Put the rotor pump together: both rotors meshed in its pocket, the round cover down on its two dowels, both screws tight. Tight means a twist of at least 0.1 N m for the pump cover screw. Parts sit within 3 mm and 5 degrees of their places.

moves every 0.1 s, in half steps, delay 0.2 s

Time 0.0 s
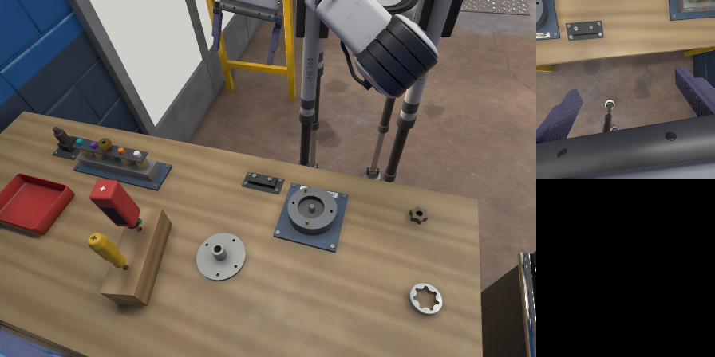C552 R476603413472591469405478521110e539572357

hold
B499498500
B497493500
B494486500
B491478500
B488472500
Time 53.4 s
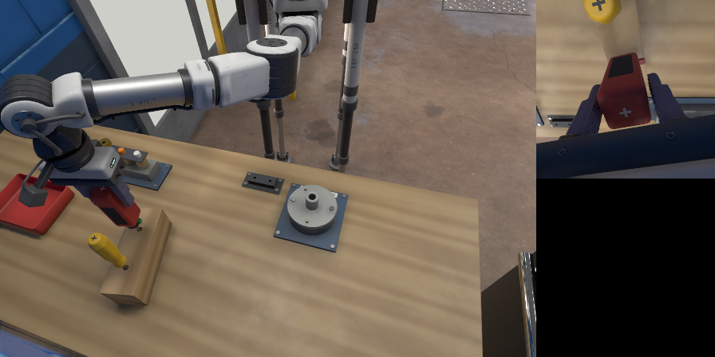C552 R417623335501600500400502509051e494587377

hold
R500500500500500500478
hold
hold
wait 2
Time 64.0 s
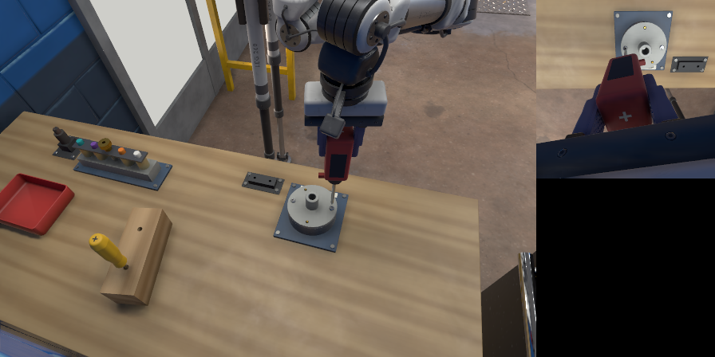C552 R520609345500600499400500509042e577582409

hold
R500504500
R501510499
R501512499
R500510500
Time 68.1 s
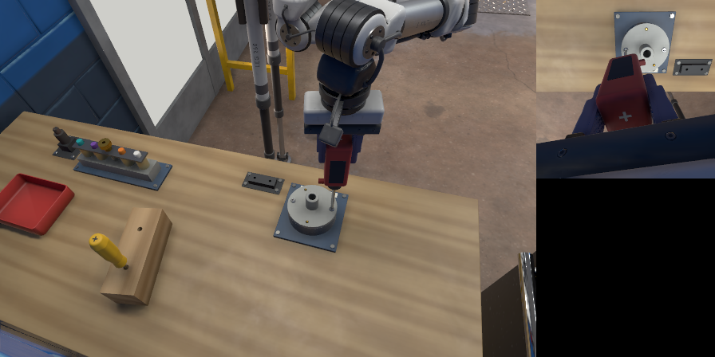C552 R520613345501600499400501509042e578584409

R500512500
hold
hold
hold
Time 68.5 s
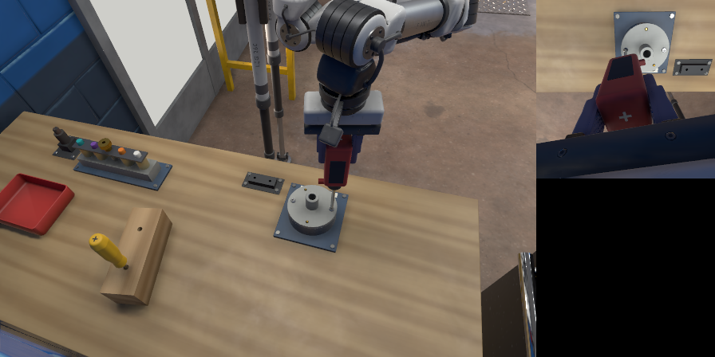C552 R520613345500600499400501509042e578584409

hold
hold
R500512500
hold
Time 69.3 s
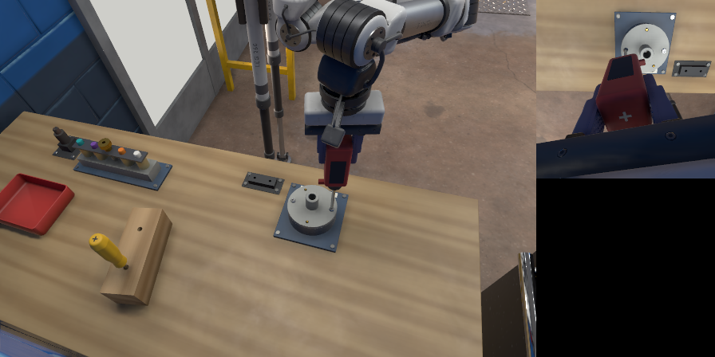C552 R520614345500600499400500507042e578584409

R499512499
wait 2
R499492499
R493470499
R472446499
R443422497
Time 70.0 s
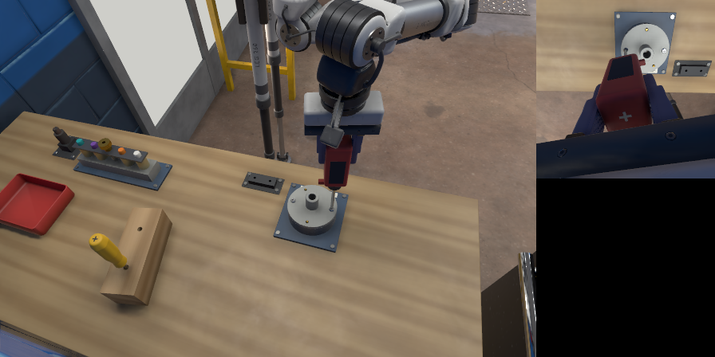C552 R520614344501600499400501507042e578584409

R415432496
R399472489
R393492487
R391494492
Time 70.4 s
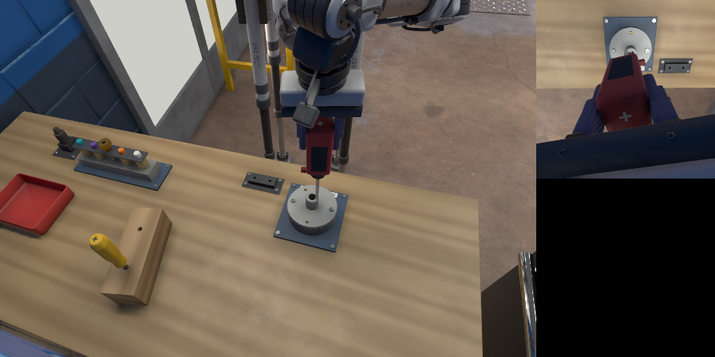C552 R509602344500600499400500509042e569577404

R391496492
R390498490
R390500487
R390498490
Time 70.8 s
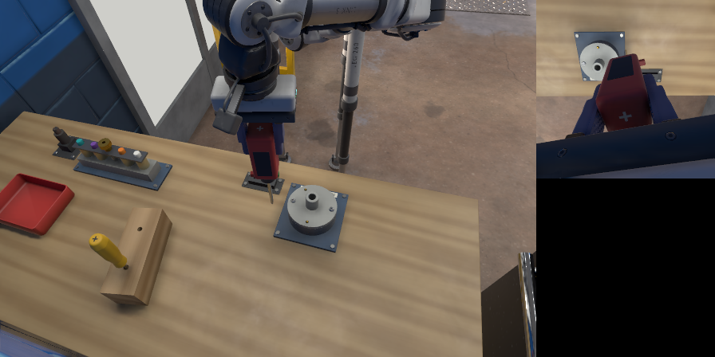C552 R486601342500600500400500509042e554573394

R390498490
R390498490
R390500490
R390500490
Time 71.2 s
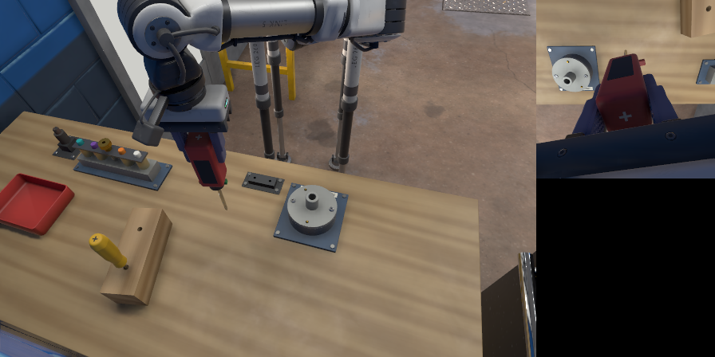C552 R465601340500600500400500509042e535571386

R390502490
R393504489
R400506491
R412506490
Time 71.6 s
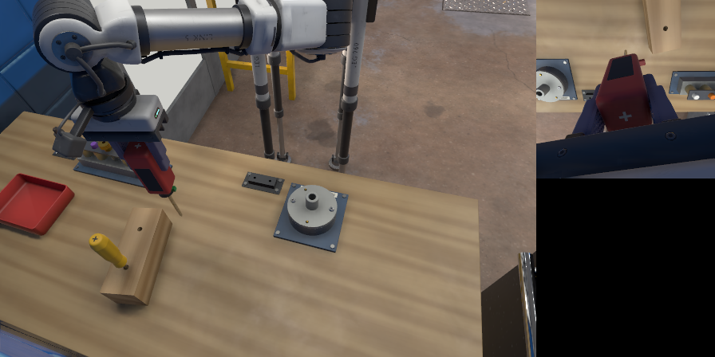C552 R439602337500600500400500509042e513572382

R433510493
R456512495
R480508495
R493502499
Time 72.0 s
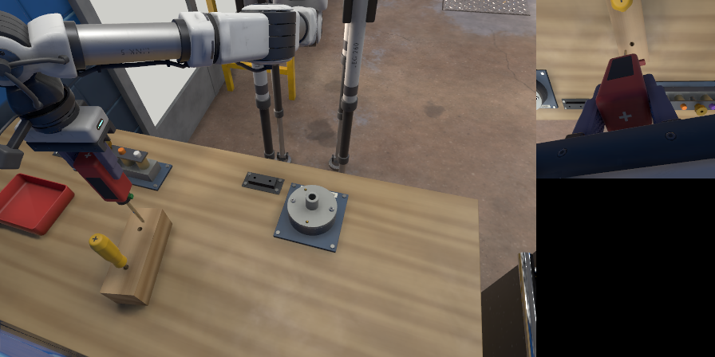C552 R420604336500600500400500509042e493574382

hold
hold
R501504501499500501500
R501508501
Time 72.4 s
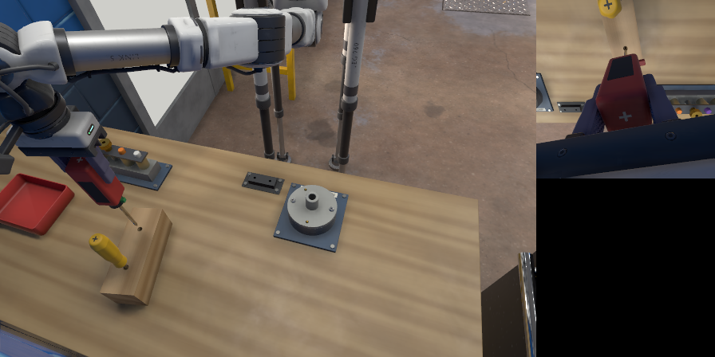C552 R417605335500600500400500509042e489575383

R501512501
R501512501
R501512501
R500512500
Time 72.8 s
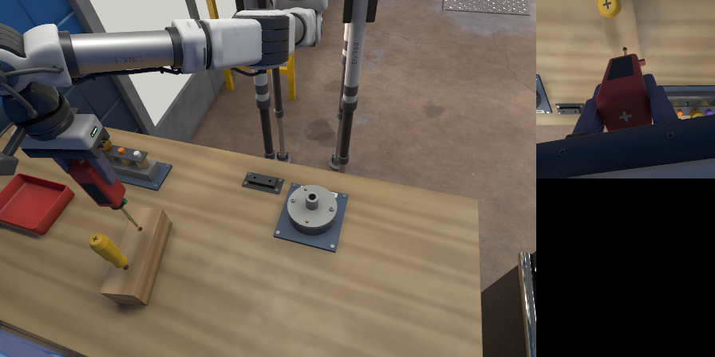C552 R417607336500600499400500509042e491576382

R500514500
R500518500
R501528501
R501538501
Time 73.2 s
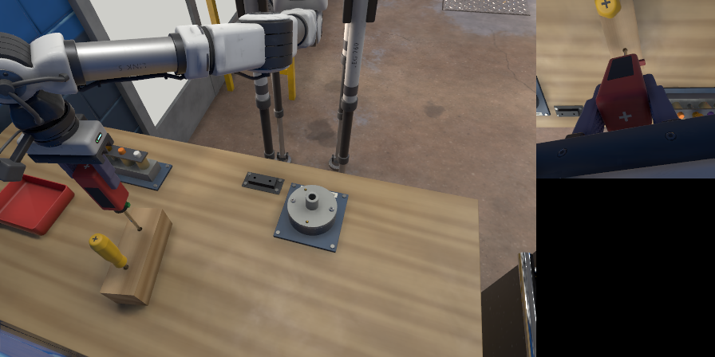C552 R417610336500600499400500509042e493577381

R499556499
R498572496
R500544497
R502518504
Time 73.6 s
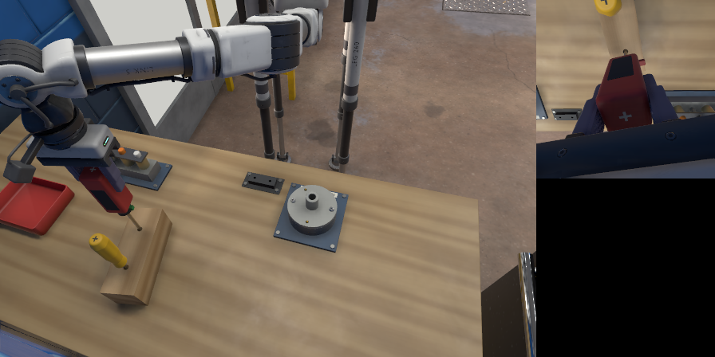C552 R418613336499600497400499509042e496579379

R500512503
R500512500
R500506500
hold
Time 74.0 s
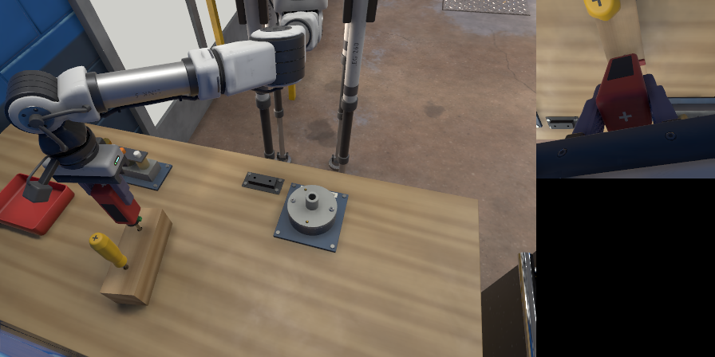C552 R417624336500600498400500509042e497582378

hold
hold
R500500500500500500522
hold
hold
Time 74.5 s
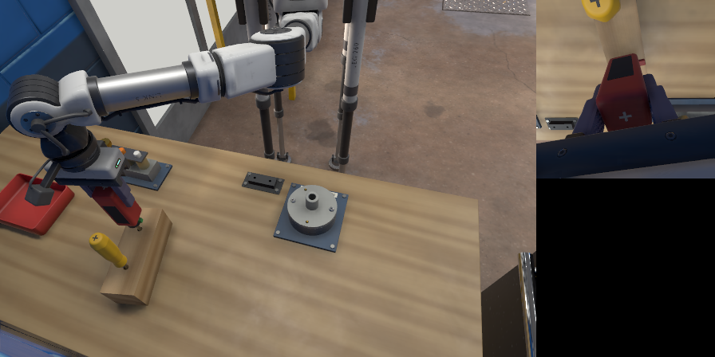C552 R417625336500600499400500509042e497583378

hold
hold
hold
R500490500
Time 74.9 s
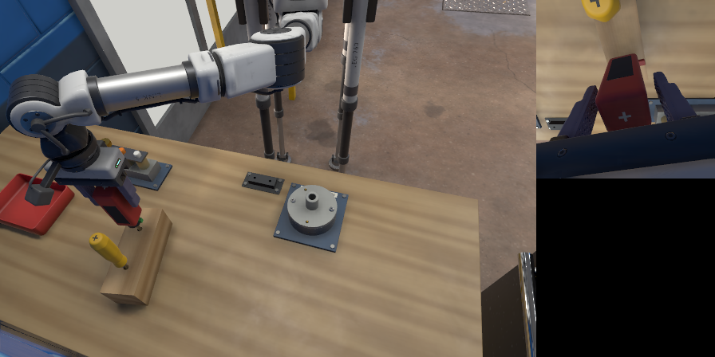C552 R417625336500600498400500509064e497583377

R500470500
R499444501
R499420501
R506410508500500500540
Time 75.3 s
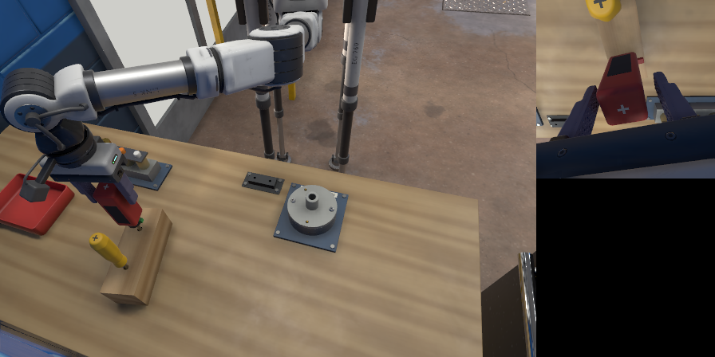C552 R417620336500600499400500509064e497582378

R517414520500500500540
R524434530500500500540
R524458533500500500540
R518480527501500499540
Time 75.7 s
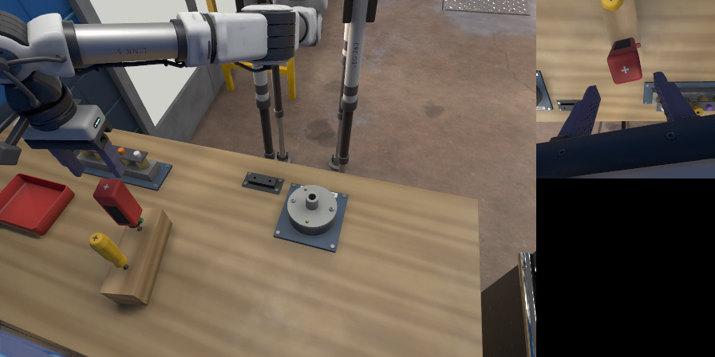C552 R419602339499600499400499509064e494574382

R510494512501500499528
hold
hold
hold
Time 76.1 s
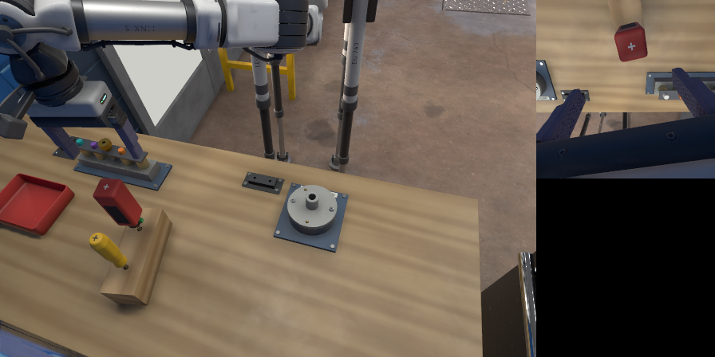C552 R423598343500600499400500509109e499571383

hold
hold
hold
hold
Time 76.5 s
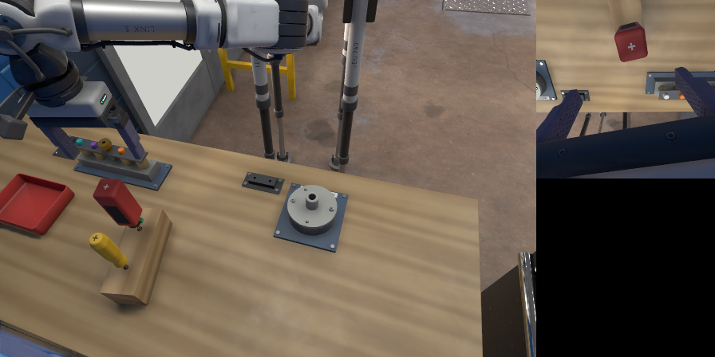C552 R423598343500600499400500509110e499571383

hold
hold
hold
hold
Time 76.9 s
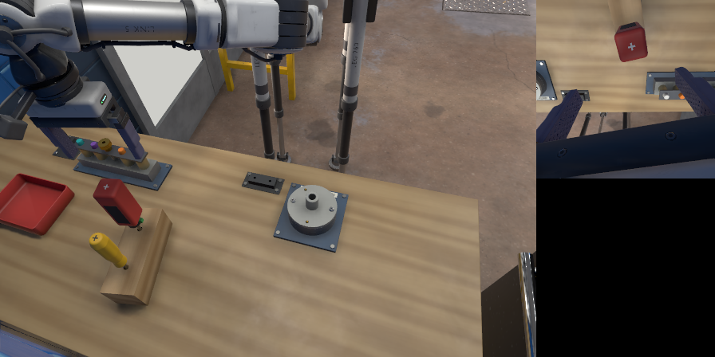C552 R423599343500600499400500509110e499571383

done
